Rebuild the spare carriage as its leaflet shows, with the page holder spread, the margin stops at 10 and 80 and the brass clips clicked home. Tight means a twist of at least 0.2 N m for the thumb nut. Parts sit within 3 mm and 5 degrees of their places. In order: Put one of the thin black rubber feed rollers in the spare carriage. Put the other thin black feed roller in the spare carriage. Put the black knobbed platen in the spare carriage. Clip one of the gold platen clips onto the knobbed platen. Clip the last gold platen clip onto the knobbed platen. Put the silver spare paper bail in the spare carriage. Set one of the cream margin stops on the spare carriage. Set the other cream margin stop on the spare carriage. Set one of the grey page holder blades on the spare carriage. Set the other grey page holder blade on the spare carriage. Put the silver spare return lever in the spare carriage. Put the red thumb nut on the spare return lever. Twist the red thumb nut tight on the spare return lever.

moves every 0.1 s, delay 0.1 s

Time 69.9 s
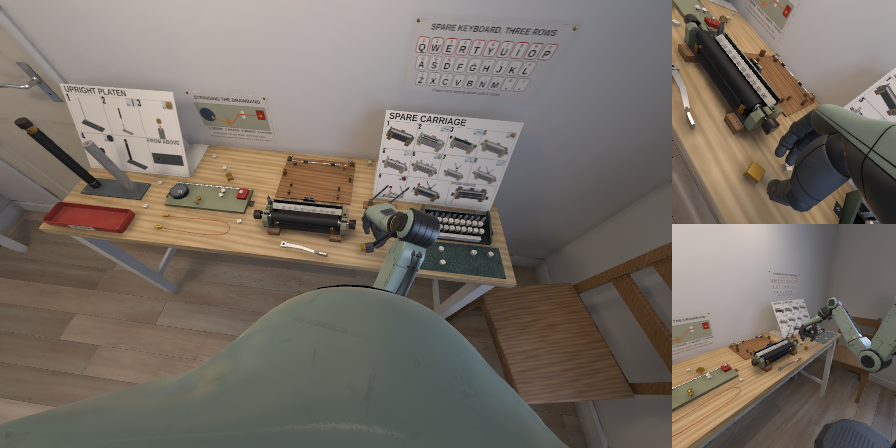C557 R531671351500600500472500596033t520530648i531582650m508582650r487549580e511663261

hold
R495509498500503501500
R489517497500506501500
R488519497500507500500
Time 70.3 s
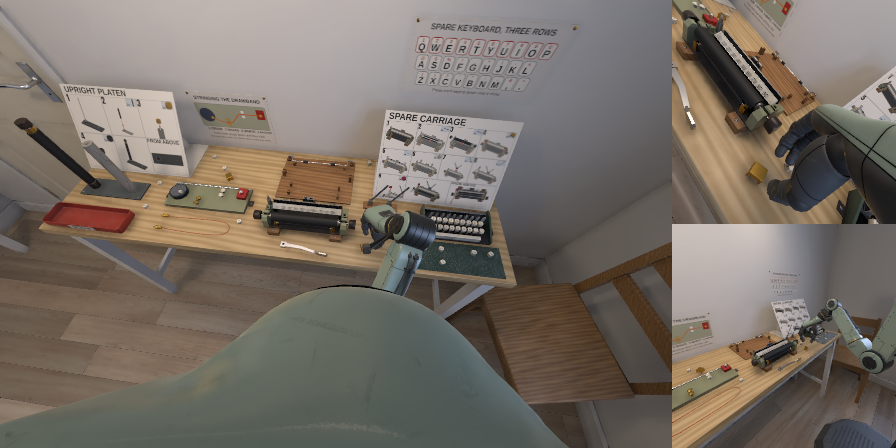C557 R528675351499600500477500597033t520530648i531582650m508582650r487549580e508664258

R490518497500506500500
R494516498500504500500
R497513499
R499508500
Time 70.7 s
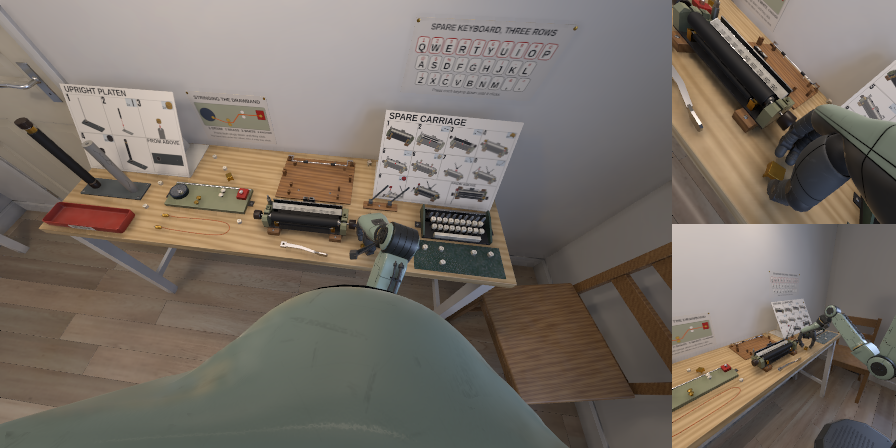C557 R525682350500600500483500598033t520530648i531582650m508582650r487549580e505664251

R500502500
hold
Rt500501500i500498500m500499500
Rt500504500i500495500m500495500
hold
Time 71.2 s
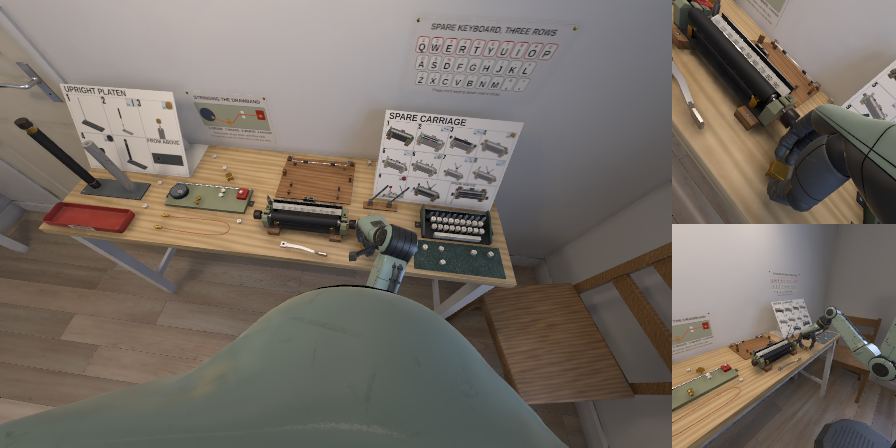C557 R525682350500600500483500598031t520531648i531580650m508581650r487549580e505664251

Rt500504500i500495500m500495500
Rt500504500i500495500m500495500
Ri500495500m500495500
Rt499503500i500495500m500495500
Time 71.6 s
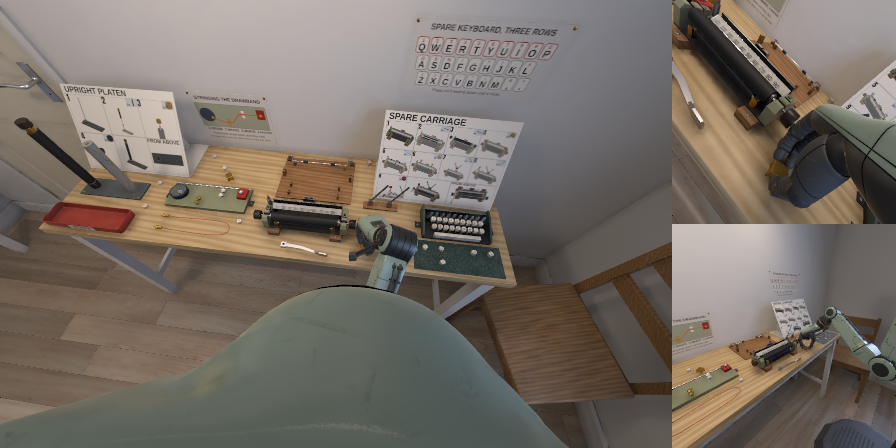C557 R525682350500600500483500598020t520535649i531574650m508575650r487549580e505664251

Rt499500500i500499500m501500500
Rt501512497i499495498m500495498r500500498
Rt502524492i498490496m500490495r500500496
Rt504531488i497486494m499486493
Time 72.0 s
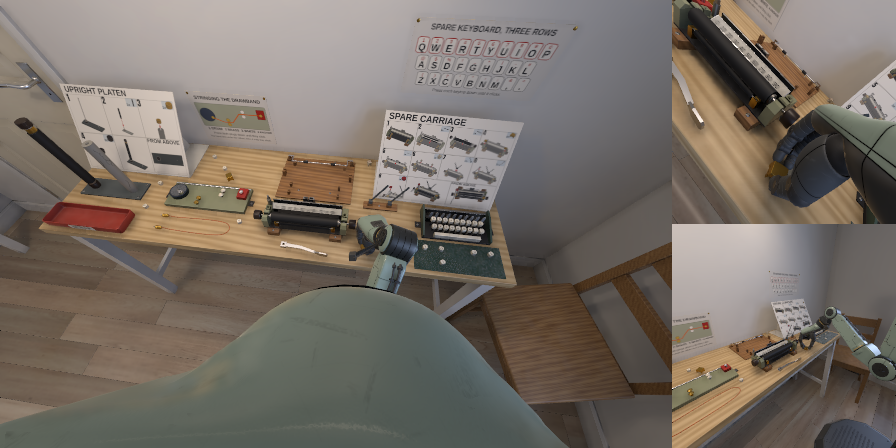C557 R525682350500600500483500598018t520536648i531573650m508574650r487549579e505664251

Rt503529489r500500496
R500500500t503529489i498485495m499485493r500500497
Ri498484495r500500497
Rr500501497
